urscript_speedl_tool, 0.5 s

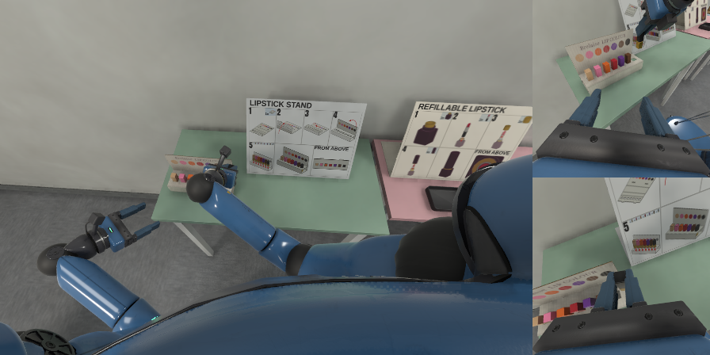R -123 653 425, 18 69 70, 96 2 -27, 18. L -373 669 259, 59 45 67, 68 18 -72, 69. Base. Camera 797, 0 86 51, 100 0 0

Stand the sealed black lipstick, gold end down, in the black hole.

speedl(in_tool([-0.037, -0.050, 0.005, 0.17, 0.03, -0.23]), a=5) # right
rq_move(225) # right
speedl(in_tool([0.000, 0.000, 0.000, 0.00, 0.00, 0.00]), a=5) # left
rq_move(68) # left
set_base([0.000, 0.000, 0.000])
